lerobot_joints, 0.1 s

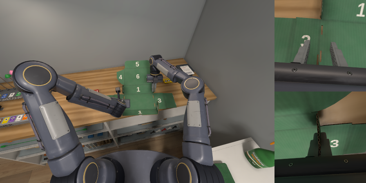R joints 5 74 43 41 -54 101 24, 591 -124 43, -33 -2 -94, 4 -100 0, 2. L joints 5 42 30 129 -124 54 123, 479 102 54, 69 3 -72, 4 -100 0, 42. Torso joints 483. Base. Head 0 50. Camera 50 0 673, 64 0 -77, 0 -100 0
{"right_j1.pos": 4.8, "right_j2.pos": 74.1, "right_j3.pos": 42.8, "right_j4.pos": 41.3, "right_j5.pos": -53.6, "right_j6.pos": 100.8, "right_j7.pos": 24.2, "right_grip.pos": 2, "left_j1.pos": 5.2, "left_j2.pos": 42.2, "left_j3.pos": 30.4, "left_j4.pos": 128.6, "left_j5.pos": -123.9, "left_j6.pos": 54.3, "left_j7.pos": 122.8, "left_grip.pos": 38, "t1.pos": 483.5, "forward.pos": 0.0, "left.pos": 0.0, "turn_left.pos": 0.0, "pan.pos": 0.1, "tilt.pos": 50.1}

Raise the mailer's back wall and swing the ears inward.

{"right_j1.pos": 5.1, "right_j2.pos": 73.8, "right_j3.pos": 42.9, "right_j4.pos": 42.1, "right_j5.pos": -53.6, "right_j6.pos": 100.0, "right_j7.pos": 24.6, "right_grip.pos": 0, "left_j1.pos": 4.3, "left_j2.pos": 46.1, "left_j3.pos": 29.8, "left_j4.pos": 133.6, "left_j5.pos": -133.1, "left_j6.pos": 63.7, "left_j7.pos": 132.8, "left_grip.pos": 38, "t1.pos": 483.4, "forward.pos": -0.1, "left.pos": 0.0, "turn_left.pos": 0.0, "pan.pos": 0.1, "tilt.pos": 50.1}
